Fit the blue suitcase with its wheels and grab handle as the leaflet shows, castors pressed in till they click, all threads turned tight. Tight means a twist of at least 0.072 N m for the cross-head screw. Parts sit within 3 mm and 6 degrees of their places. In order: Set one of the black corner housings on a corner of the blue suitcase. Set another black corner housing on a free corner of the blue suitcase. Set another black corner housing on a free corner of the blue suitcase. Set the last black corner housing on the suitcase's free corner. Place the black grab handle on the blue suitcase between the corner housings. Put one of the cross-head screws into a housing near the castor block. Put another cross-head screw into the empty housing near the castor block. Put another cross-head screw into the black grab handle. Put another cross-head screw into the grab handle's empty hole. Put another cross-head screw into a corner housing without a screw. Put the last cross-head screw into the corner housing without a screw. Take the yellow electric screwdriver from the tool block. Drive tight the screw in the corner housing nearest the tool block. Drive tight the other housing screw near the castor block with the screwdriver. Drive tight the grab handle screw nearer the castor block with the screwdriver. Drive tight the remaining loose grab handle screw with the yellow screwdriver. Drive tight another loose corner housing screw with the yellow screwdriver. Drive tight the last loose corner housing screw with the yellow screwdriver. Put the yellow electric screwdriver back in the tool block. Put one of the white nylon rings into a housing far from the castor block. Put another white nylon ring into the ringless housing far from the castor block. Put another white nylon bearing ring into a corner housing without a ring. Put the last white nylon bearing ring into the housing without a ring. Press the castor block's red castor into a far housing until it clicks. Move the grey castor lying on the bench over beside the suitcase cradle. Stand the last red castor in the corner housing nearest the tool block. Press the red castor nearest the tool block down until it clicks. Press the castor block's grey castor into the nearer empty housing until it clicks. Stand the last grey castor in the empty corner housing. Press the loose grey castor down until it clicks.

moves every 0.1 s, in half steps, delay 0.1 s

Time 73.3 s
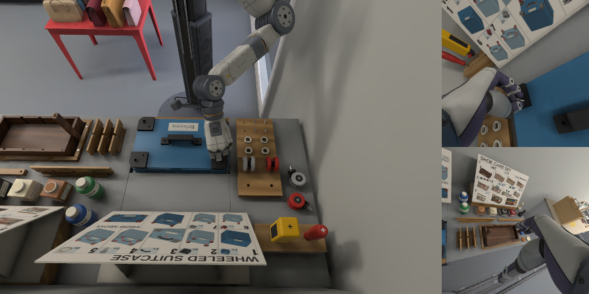C560 R391564393500600500437500423096t515488623i521606624m504606625r487607622l472604602e337516459 L496665337509600501484500599002t515463624i524445625m507446625r490460564l479461558e543606424

hold
hold
hold
L500502500t500499500m500501500
L500504500t499500500m500501500
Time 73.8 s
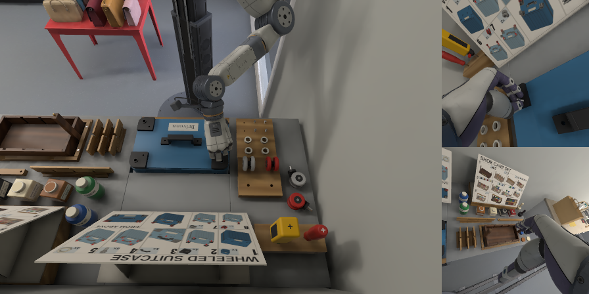C560 R391564393500600500437500423096t515488623i521606624m504606625r487607622l472604602e337516459 L496666337509600501484500599002t515463624i524445625m507446625r490460564l479461558e543607424

Lt500502500i500498500m500498500
Lt500504500i500495500m500495500
Lt500504500i500495500
Lt500502500i500495500m500494500r500500501
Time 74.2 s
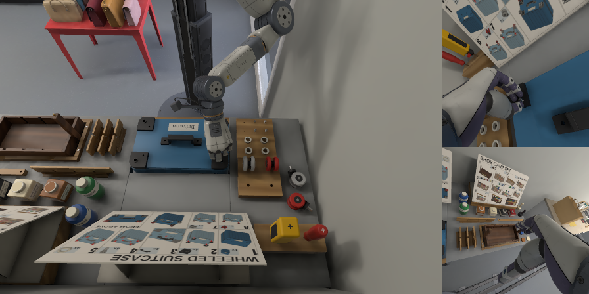C560 R391564393500600500437500423096t515488623i521606624m504606625r487607622l472604602e337516459 L496666337509600501484500599008t515466624i524443625m507443626r490460564l479461558e542607424

Lt500501500l500500501
L500496500t500503500i500496500m500495499r500500502
L500488500m500497500l500500502
L513480510500496500500
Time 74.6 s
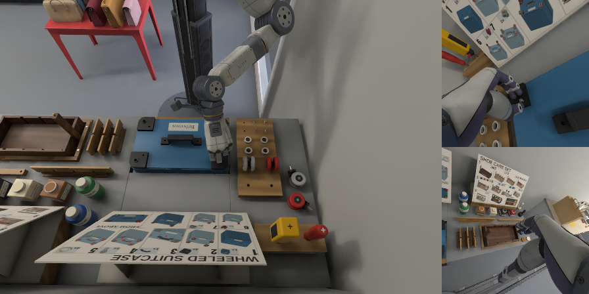C560 R391564393500600500437500423096t515488623i521606624m504606625r487607622l472604602e337516459 L496666337509600501484500599016t515468624i524438625m507438625r490460565l478461559e542607424

L537474530499492497500e527478528
L560476552501488494500
L576486564502486492500
L583496569503484493500
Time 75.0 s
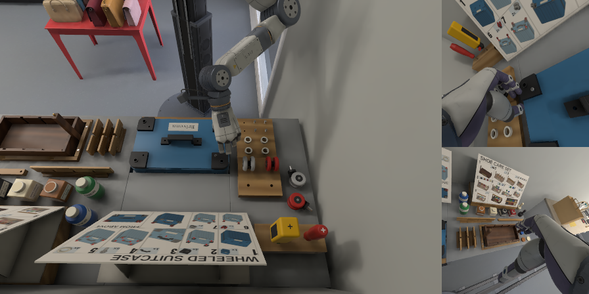C560 R391564393500600500437500423096t515488623i521606624m504606625r487607622l472604602e337516459 L503661342511599502479500598019t515470624i524436625m507436626r490460566l478461560e547603429

L585500570503482493500e522472581
L585504570503482493500e519470579
L583510569502482492500e510476579
L571520557503484493500e489502576
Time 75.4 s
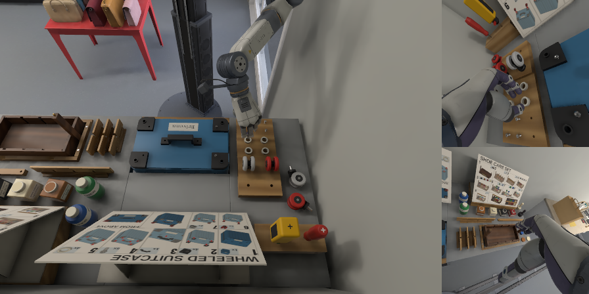C560 R391564393500600500437500423096t515488623i521606624m504606625r487607622l472604602e337516459 L522661359515599506466500594019t515470624i524436625m507436626r490460566l478461560e552597446

L552530544503488493500e477518560
L530530525503492495500e480518535
L515520511
L504506502
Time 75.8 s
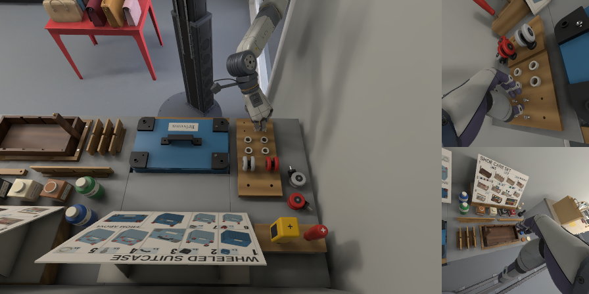C560 R391564393500600500437500423096t515488623i521606624m504606625r487607622l472604602e337516459 L532666367519598509459500591019t515470624i524436625m507436626r490460566l478461560e549599458

hold
hold
L499514497
L498526495
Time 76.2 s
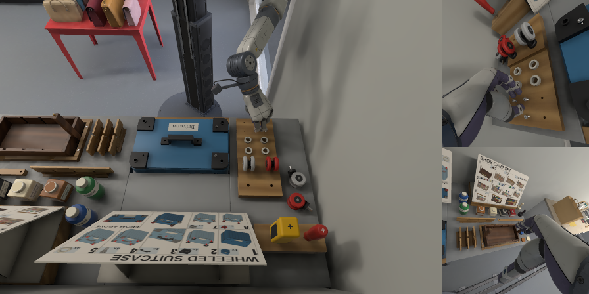C560 R391564393500600500437500423096t515488623i521606624m504606625r487607622l472604602e337516459 L533667367519598509459500591019t515470624i524436625m507436626r490460566l478461560e549599458

L499532497
L500528500
L500518500499500502500
L500506500
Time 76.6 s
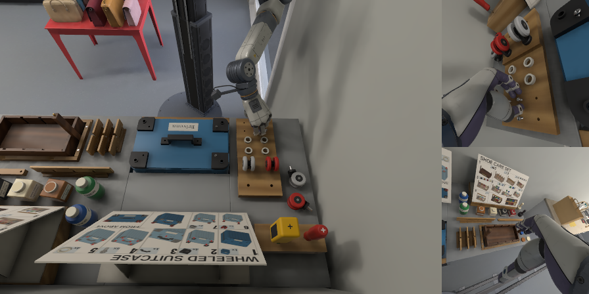C560 R391564393500600500437500423096t515488623i521606624m504606625r487607622l472604602e337516459 L532673366519598509459500591019t515470624i524437625m507436626r490460566l478461560e547602458

hold
hold
hold
Lt500495500i500504500m500506499
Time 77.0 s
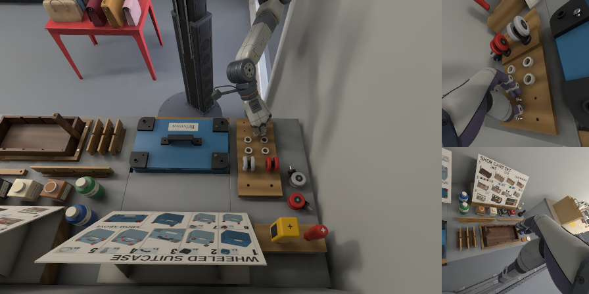C560 R391564393500600500437500423096t515488623i521606624m504606625r487607622l472604602e337516459 L532673366518598508459500591018t515470624i524437625m507436626r490460566l478461560e547602458

hold
Lt500495500i500504500m500505500
Lt500496500i500505500m500504500
Lt500496500m500504500
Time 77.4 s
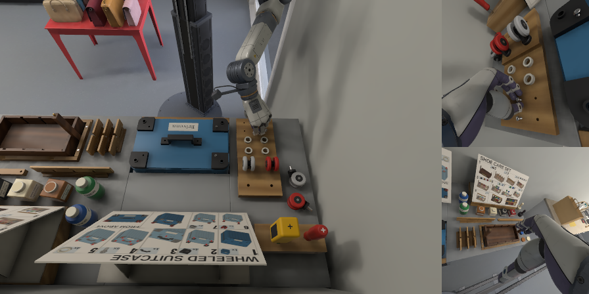C560 R391564393500600500437500423096t515488623i521606624m504606625r487607622l472604602e337516459 L532673366518598508459500591009t515465624i524440625m507442625r490460566l478461560e547602458

Lt500496500i500505500m500505500
Lt500496500i500505500m500505500
Lt500501500i500505500m500499500
Lt500498499i499501499m499502499
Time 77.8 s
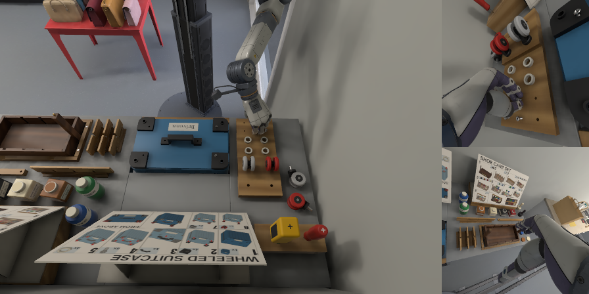C560 R391564393500600500437500423096t515488623i521606624m504606625r487607622l472604602e337516459 L532673366518598508459500591002t515463625i524445626m507446626r490460566l478461560e547602458

Lt500497499r500500499l501500499
Lt500495499i500499500m500504499r500500498l501500498
Lt500496499m500502499
hold
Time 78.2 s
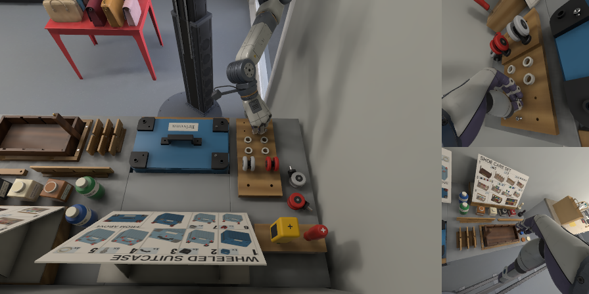C560 R391564393500600500437500423096t515488623i521606624m504606625r487607622l472604602e337516459 L532673366518598508459500591001t515462625i524446625m506446625r490460565l479461558e547602458

Ll500499499
Lr500499499
L498500499
L500488500
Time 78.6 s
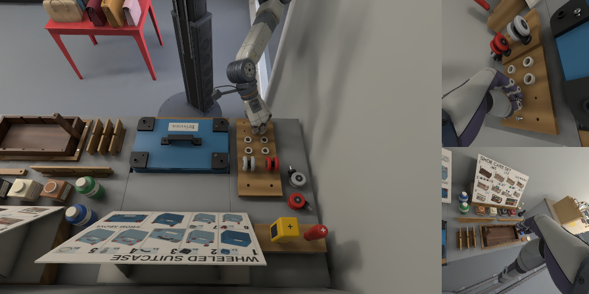C560 R391564393500600500437500423096t515488623i521606624m504606625r487607622l472604602e337516459 L532673366518598508459500591001t515462624i524446626m506446625r490460564l479460557e547602458

L496474498
L473462492499502502500
L443458485497506505500i499501499e504502482
L419460480496510509500e500510471
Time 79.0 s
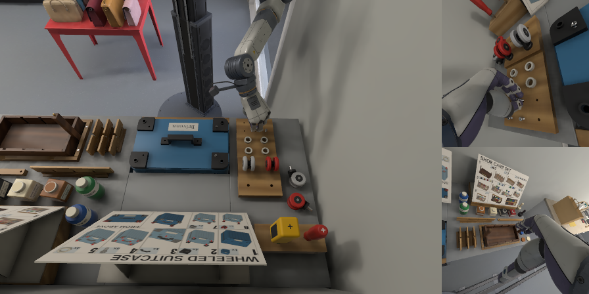C560 R391564393500600500437500423096t515488623i521606624m504606625r487607622l472604602e337516459 L529667365518598508460500592001t515462624i524445626m506446625r490459563l479460557e547601458

L404466478496512509500e492520465
L397476475497512512500e482530459
L397486475497512512500e477536454
L397494475497512512500e470540451
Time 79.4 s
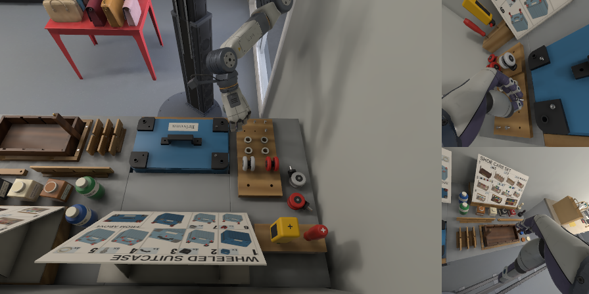C560 R391564393500600500437500423096t515488623i521606624m504606625r487607622l472604602e337516459 L509661361511599504467500595001t515462624i524445625m506446625r490459563l479460557e546605451

L399498475498512510500e465540451
L415502479498510508500e466534460
L434508485498506508500e472526470
L462506491e485514484
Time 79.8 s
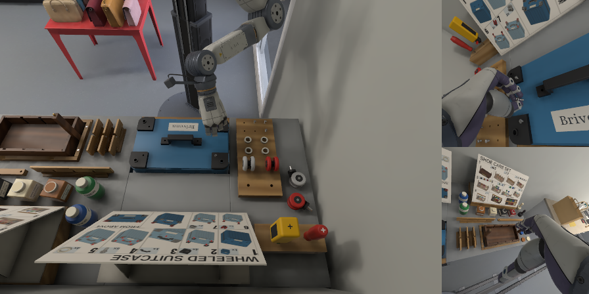C560 R391564393500600500437500423096t515488623i521606624m504606625r487607622l472604602e337516459 L490661356505600502475500597001t515462624i524445625m506446625r490459563l479460557e539613441

L488502497499502502500e495504496
hold
hold
hold
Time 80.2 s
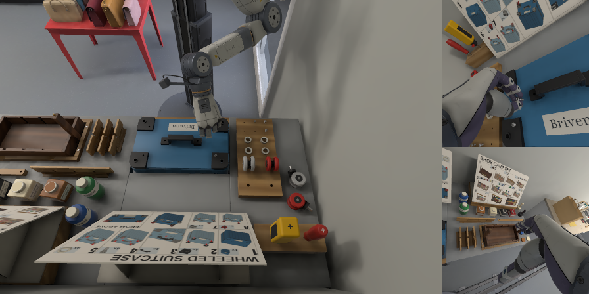C560 R391564393500600500437500423096t515488623i521606624m504606625r487607622l472604602e337516459 L487662355504600501476500597001t515462624i524445625m506446625r490459563l479460557e537615439

L485504495
L472506489
L470506488
L476506491
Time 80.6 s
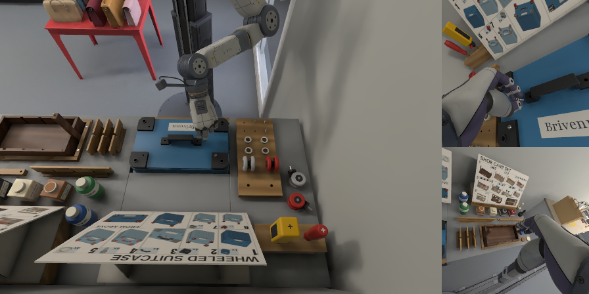C560 R391564393500600500437500423096t515488623i521606624m504606625r487607622l472604602e337516459 L483662354504600501476500597001t515462624i524445625m506446625r490459563l479460557e535616438

L483506494
L491506496
L496506498499500502500
L498506499
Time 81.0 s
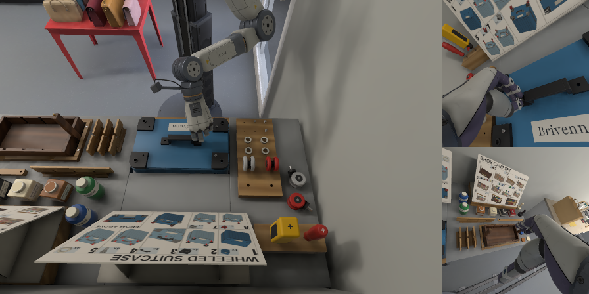C560 R391564393500600500437500423096t515488623i521606624m504606625r487607622l472604602e337516459 L480664353504600501476500597001t515462624i524445625m506446625r490459563l479460557e532618436

L500504500
hold
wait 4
L500502500
L500506500
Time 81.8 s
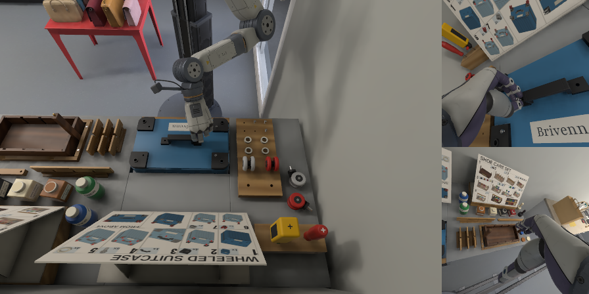C560 R391564393500600500437500423096t515488623i521606624m504606625r487607622l472604602e337516459 L480664353503600501476500597001t515462624i524445625m506446625r490459563l479460557e532619436

L500508500
L500506500
hold
hold
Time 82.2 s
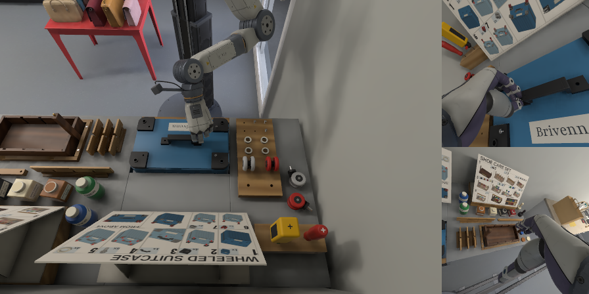C560 R391564393500600500437500423096t515488623i521606624m504606625r487607622l472604602e337516459 L480665353503600501476500597001t515462624i524445625m506446625r490459563l479460557e532619436

hold
L500502500t499499500m500501500
L500504500t500499500i500501500m500501500
Lt500502500i500498500m500498500
Lt500504500i500495500m500496500
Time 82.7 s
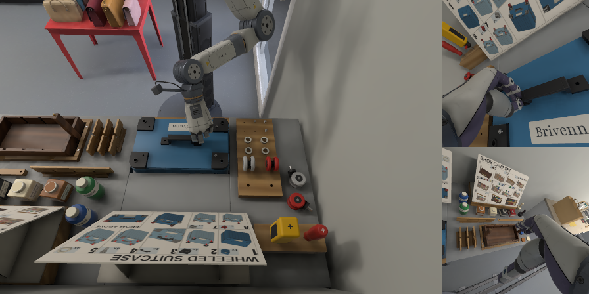C560 R391564393500600500437500423096t515488623i521606624m504606625r487607622l472604602e337516459 L480666353503600501476500597002t515463625i524445625m506445626r490459563l479460557e531619436

Lt500505500i500494500m500495500
Li500496500m500495500
Lt500502500i500498500r500500501l500500501
L500496500t500503500i500497500m500496500r500500502
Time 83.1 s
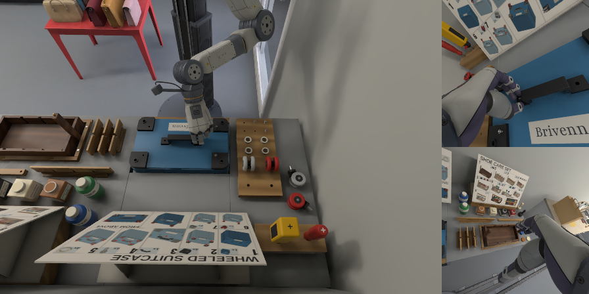C560 R391564393500600500437500423096t515488623i521606624m504606625r487607622l472604602e337516459 L480666353503600501476500597010t515466625i524440625m506441626r490459563l479460557e531619436

L500490500i500497500l500500502
L520480509501498498500
L554472525501494494500m500499500r500501501l500501501e537472524
L587476540502492490500e553456547
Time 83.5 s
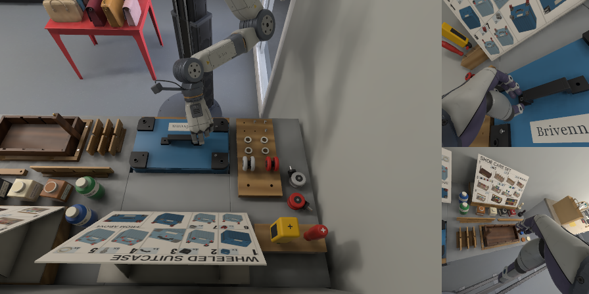C560 R391564393500600500437500423096t515488623i521606624m504606625r487607622l472604602e337516459 L480665353503600501476500597017t515469625i524437625m506437626r491459565l479460559e532618437

L607488549502490490500e556448565
L617496552504488491500e551442576
L621500553505488489500e545440578
L617502552505490489500e535440576
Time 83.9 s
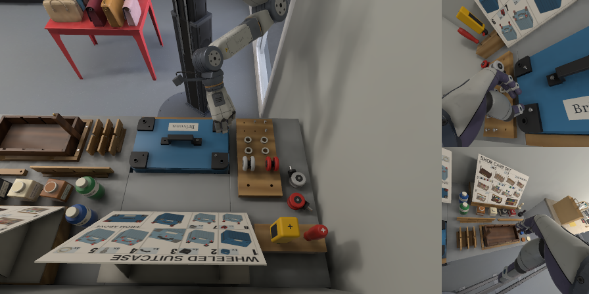C560 R391564393500600500437500423096t515488623i521606624m504606625r487607622l472604602e337516459 L499661361509600503470500595018t515470625i524437625m506437626r491460566l479461559e543608449

L616506554505490489500e517452583
L604516548502490490500e483484585
L580532537502490490500e460516572
L549534523e466520540
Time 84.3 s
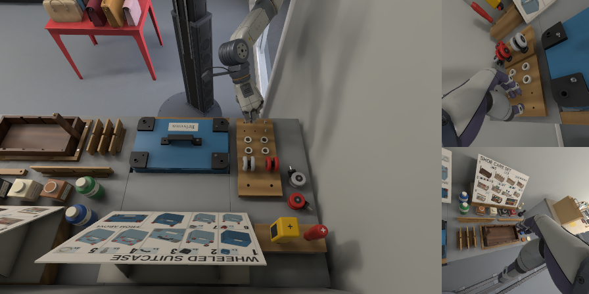C560 R391564393500600500437500423096t515488623i521606624m504606625r487607622l472604602e337516459 L526662373516598507462500592018t515470625i524437625m506437626r491460566l479461559e547599466

L522522510502496496500
hold
L501502498
hold
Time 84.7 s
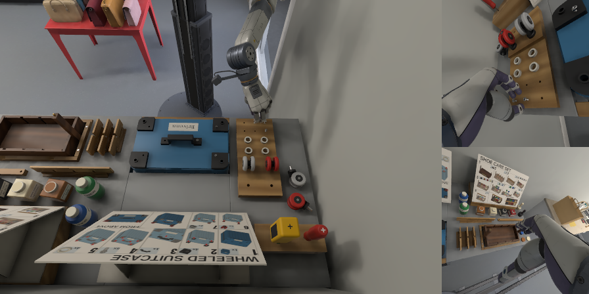C560 R391564393500600500437500423096t515488623i521606624m504606625r487607622l472604602e337516459 L533667376519598509459500591018t515470625i524437625m506437626r491460566l479461559e542602471

hold
hold
L498512499
L497524497500502500500
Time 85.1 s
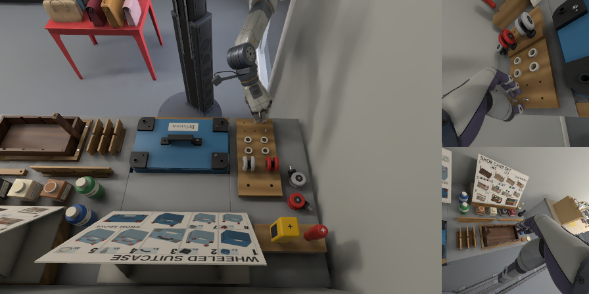C560 R391564393500600500437500423096t515488623i521606624m504606625r487607622l472604602e337516459 L533667376519598509459500591018t515470625i524437625m506437626r491460566l479461559e542602471

L497530497
L498528499
L500518500
L500506500
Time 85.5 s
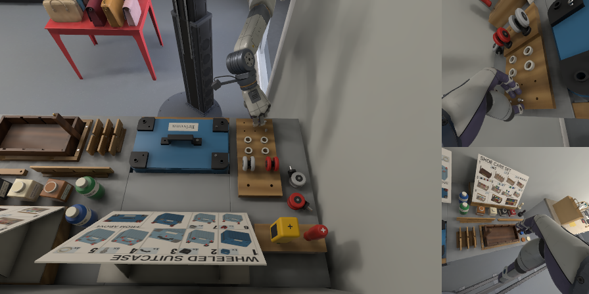C560 R391564393500600500437500423096t515488623i521606624m504606625r487607622l472604602e337516459 L532672376519598509459500591018t515470625i524437625m506437626r491460566l479461559e541604471

hold
hold
Lt500494500i500504500m500506500
hold
Lt500494500i500504500
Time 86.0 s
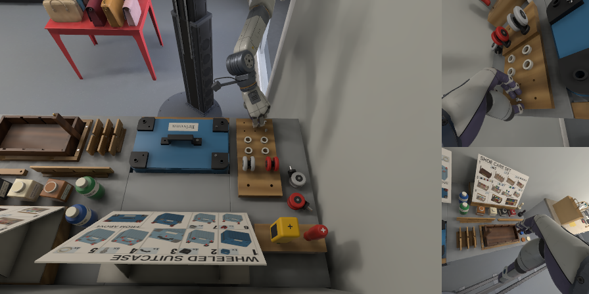C560 R391564393500600500437500423096t515488623i521606624m504606625r487607622l472604602e337516459 L532673376519598509459500591014t515468625i524438625m506439626r491460566l479461559e540604471

Lt500494500i500505500m500506500
Lt500495500m500506500
Lt500495500i500505500m500506500
Lt500500499i500505500m500500499
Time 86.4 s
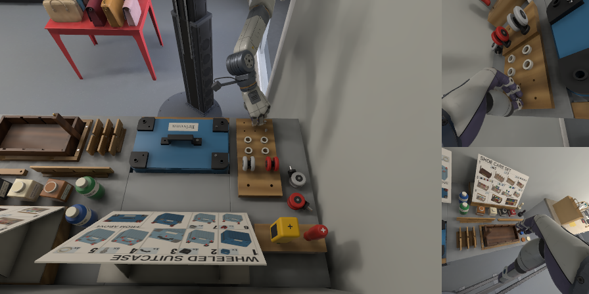C560 R391564393500600500437500423096t515488623i521606624m504606625r487607622l472604602e337516459 L532673376519598509459500591003t515462625i524444625m506445626r491460566l479461559e540604471

Li500505500
Lt500494498i500500499m500504498
Lr499499499l500500499
Li500498500r499499498
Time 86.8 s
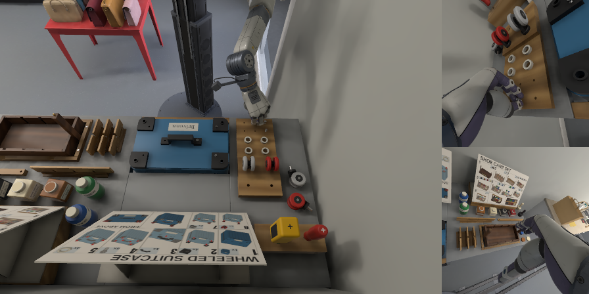C560 R391564393500600500437500423096t515488623i521606624m504606625r487607622l472604602e337516459 L532673376519598509459500591001t515462625i524446625m506446626r491460566l479461559e540604471

Lt500495499i499500500m500503499
Ll501499499
Li499502499
hold
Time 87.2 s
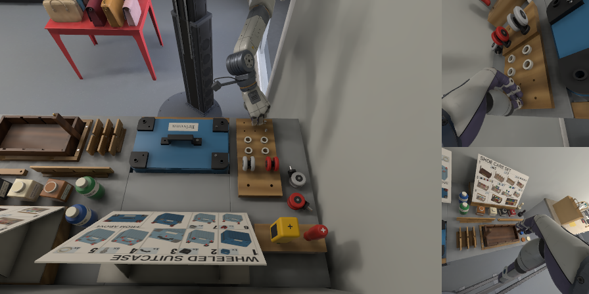C560 R391564393500600500437500423096t515488623i521606624m504606625r487607622l472604602e337516459 L532673376519598509459500591000t516460625i524444626m507447626r490459564l479461558e540604471

L500498500
L500488500
L498470499
L489444495500508500500
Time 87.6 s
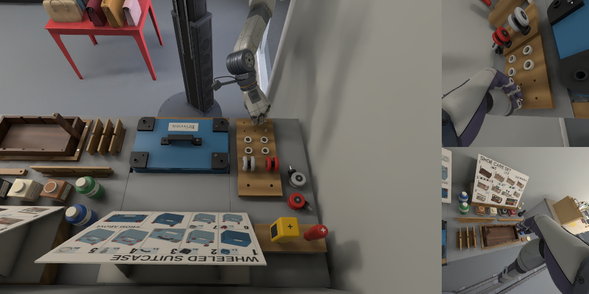C560 R391564393500600500437500423096t515488623i521606624m504606625r487607622l472604602e337516459 L532671376519598509459500591000t516461625i524444625m507447626r490459564l479460558e540604471

L476422491500518500500e512484503
L452414485500526500500e497502501
L430420479500528500500e491518485
L408442471500530500500
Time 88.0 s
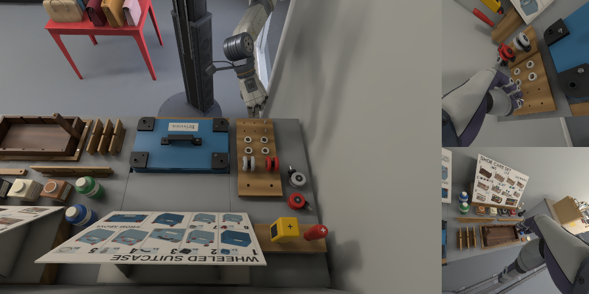C560 R391564393500600500437500423096t515488623i521606624m504606625r487607622l472604602e337516459 L525656373520598506472500596000t516461625i524444625m507447626r490459564l479460558e542602471

L396470463500528500500
L389490460500528500500
L386498461502526501500
L387500463502526501500
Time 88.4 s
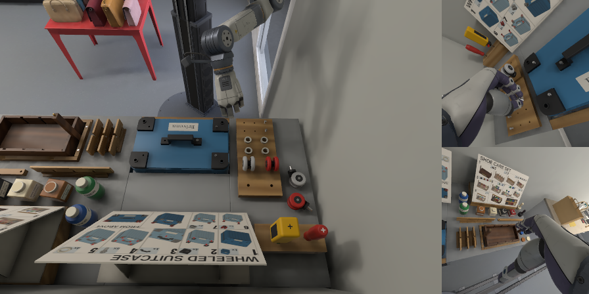C560 R391564393500600500437500423096t515488623i521606624m504606625r487607622l472604602e337516459 L504650366521598502492500600000t516461625i524444625m507447626r490459564l479460558e541608460

L385500462500526500500e474536409
L388500461500526500500
L388500461499526502500
L388500461499526502500
